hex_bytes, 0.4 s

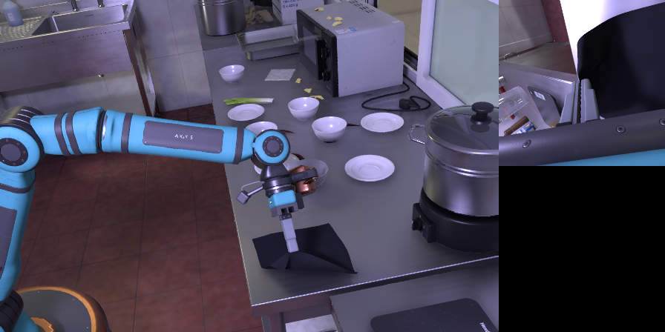R 3 727 818, 13 78 -61, -15 62 77, 2. Camera 800, -7 52 85, 99 13 0

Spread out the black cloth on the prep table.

880BAB66284E7F37EDFFF
